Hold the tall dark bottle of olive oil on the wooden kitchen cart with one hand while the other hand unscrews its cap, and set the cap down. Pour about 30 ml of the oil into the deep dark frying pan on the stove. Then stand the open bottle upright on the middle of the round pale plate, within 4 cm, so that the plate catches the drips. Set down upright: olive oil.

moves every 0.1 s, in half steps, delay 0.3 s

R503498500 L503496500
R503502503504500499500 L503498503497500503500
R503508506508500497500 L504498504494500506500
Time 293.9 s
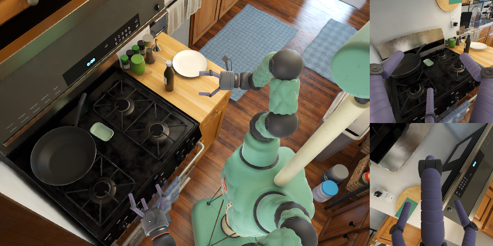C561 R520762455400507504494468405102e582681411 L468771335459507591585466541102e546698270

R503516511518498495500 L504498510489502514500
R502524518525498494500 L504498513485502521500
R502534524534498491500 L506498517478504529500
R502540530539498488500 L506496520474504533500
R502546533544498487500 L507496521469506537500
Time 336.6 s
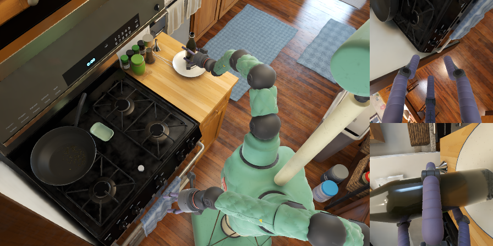C561 R511839563433522571549585520079e566752473 L493798333440579513574549545051e597705290

hold
hold
hold
hold
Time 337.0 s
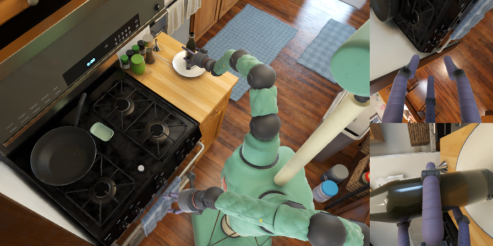C561 R511839563433522571549585520079e566752473 L493798333440579513574549545051e597705290

hold
hold
hold
hold
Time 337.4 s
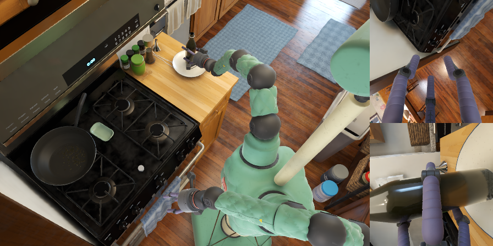C561 R511839563433522571549585520079e566752473 L493798333440579513574549545051e597705290

hold
hold
hold
hold
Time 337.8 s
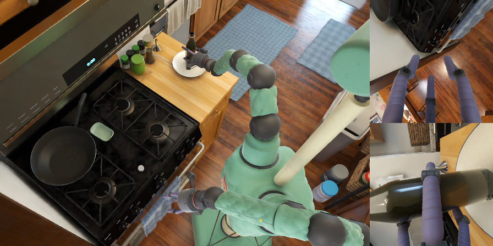C561 R511839563433522571549585520079e566752473 L493798333440579513574549545051e597705290

hold
hold
hold
hold
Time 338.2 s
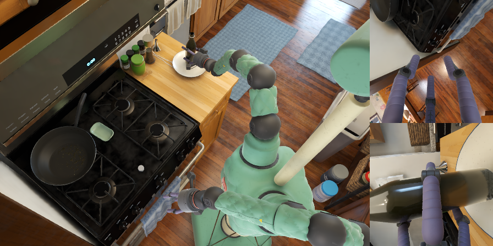C561 R511839563433522571549585520079e566752473 L493798333440579513574549545051e597705290

hold
hold
hold
hold
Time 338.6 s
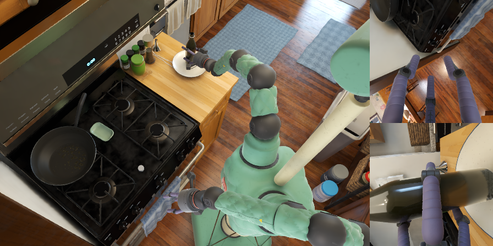C561 R511839563433522571549585520079e566752473 L493798333440579513574549545051e597705290

hold
hold
hold
hold
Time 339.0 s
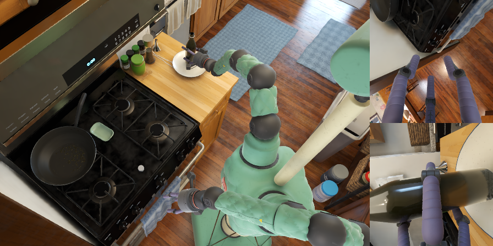C561 R511839563433522571549585520079e566752473 L493798333440579513574549545051e597705290

hold
hold
hold
hold
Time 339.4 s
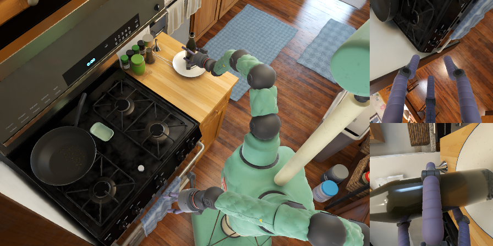C561 R511839563433522571549585520079e566752473 L493798333440579513574549545051e597705290

hold
hold
hold
hold
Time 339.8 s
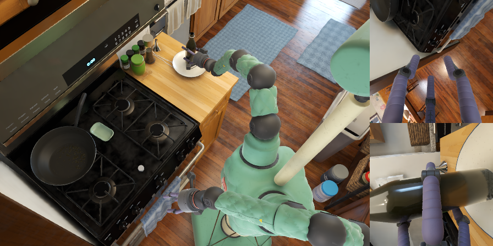C561 R511839563433522571549585520079e566752473 L493798333440579513574549545051e597705290

hold
hold
hold
hold
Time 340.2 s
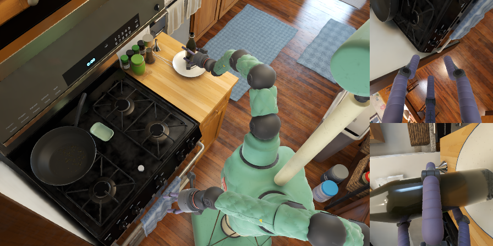C561 R511839563433522571549585520079e566752473 L493798333440579513574549545051e597705290

hold
hold
hold
hold
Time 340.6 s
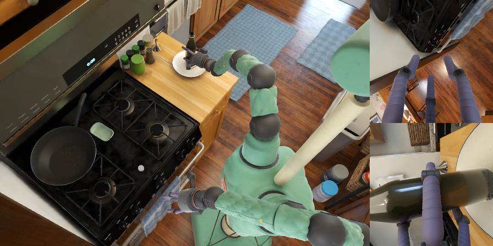C561 R511839563433522571549585520079e566752473 L493798333440579513574549545051e597705290

hold
hold
hold
hold
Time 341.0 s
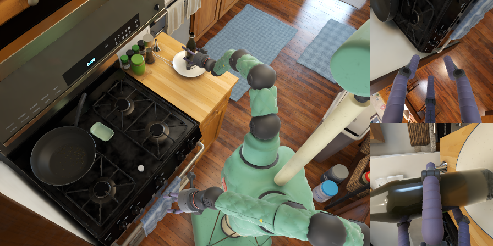C561 R511839563433522571549585520079e566752473 L493798333440579513574549545051e597705290

hold
hold
hold
hold
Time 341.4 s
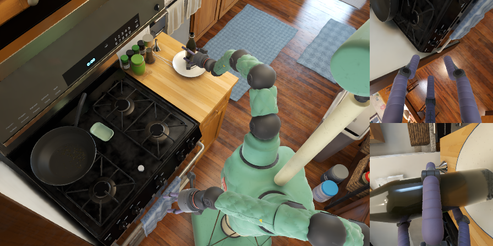C561 R511839563433522571549585520079e566752473 L493798333440579513574549545051e597705290

hold
hold
hold
R503504497
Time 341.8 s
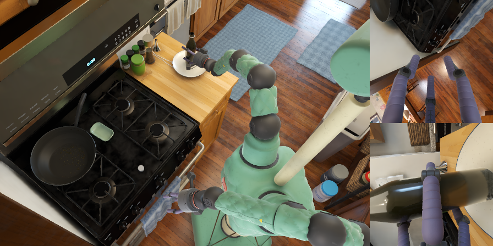C561 R511839563433522571549585520079e566752473 L493798333440579513574549545051e597705290

R500514497
R500526497
R499530496
R500530494
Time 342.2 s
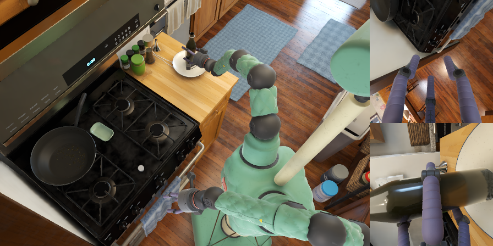C561 R511840563433522571549585520079e566752474 L493798333440579513574549545051e597705290

R501524496501500499500
R501514496
hold
hold
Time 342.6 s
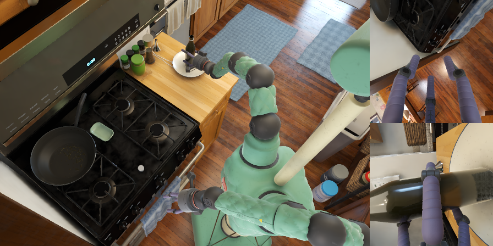C561 R510845562433522571549585520079e566758474 L493798333440579513574549545051e597705290

hold
hold
hold
hold
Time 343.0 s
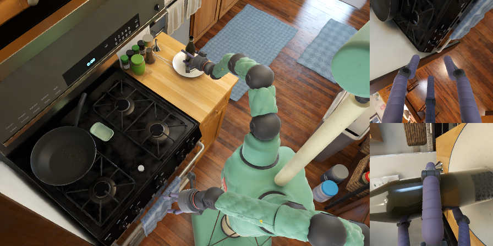C561 R510845562433522571549584521079e566759474 L493798332440579513574549545051e597705290

hold
R503508497500500500522
hold
hold
